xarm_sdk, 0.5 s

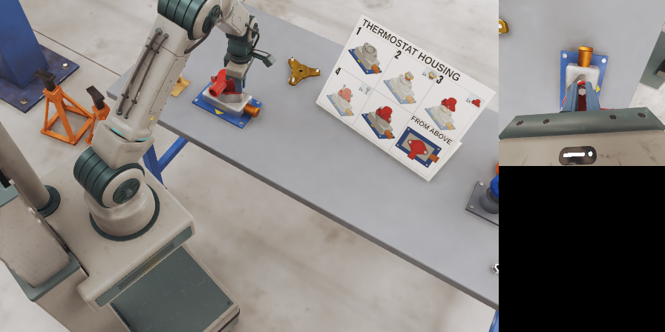R 552 130 110, 1 0 -100, -90 -45 -1, 12. Base. Camera -93 -567 1144, 38 38 -84, 73 -68 2
arm.set_servo_cartesian([552.1, 129.9, 110.3, -179.3, -0.1, -63.6])
arm.set_gripper_position(92)
base.move(0.0, 0.0, 0.0)

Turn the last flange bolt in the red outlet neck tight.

arm.set_servo_cartesian([549.5, 130.3, 109.3, -179.5, 0.3, -94.1])
arm.set_gripper_position(138)
